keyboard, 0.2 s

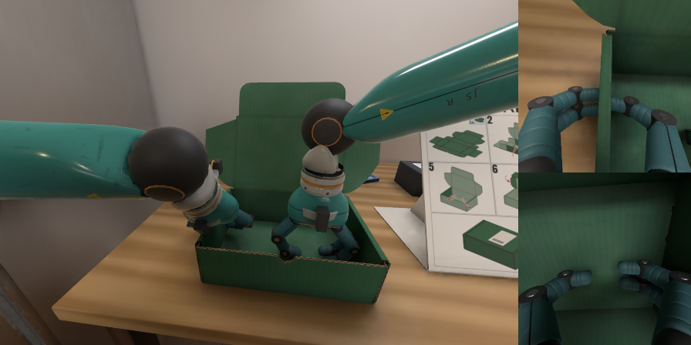R 91 274 247, 0 100 1, 99 1 -13, 31, tips 0 -24 126, 12 23 127, -12 25 127. L -69 251 314, 8 80 60, 99 0 -13, 6, tips 0 10 128, 12 -12 129, -12 -12 129. Base. Head 8 23. Camera 272, 0 39 92, 100 0 0

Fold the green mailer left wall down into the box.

R> z10 L> f6 x3
